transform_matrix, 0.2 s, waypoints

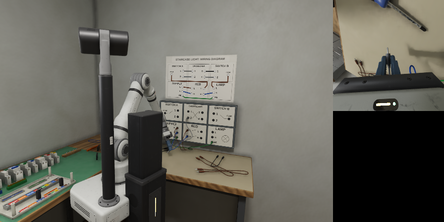R 58 -456 70, -45 3 -89, 71 -60 -38, 10. Base. Camera -730 605 556, 61 -78 -16, -79 -62 2
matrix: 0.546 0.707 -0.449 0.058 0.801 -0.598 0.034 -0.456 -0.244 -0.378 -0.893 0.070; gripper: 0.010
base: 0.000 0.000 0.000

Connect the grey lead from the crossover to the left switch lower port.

matrix: 0.758 0.534 -0.374 0.067 0.567 -0.824 -0.027 -0.474 -0.322 -0.191 -0.927 0.101; gripper: 0.000
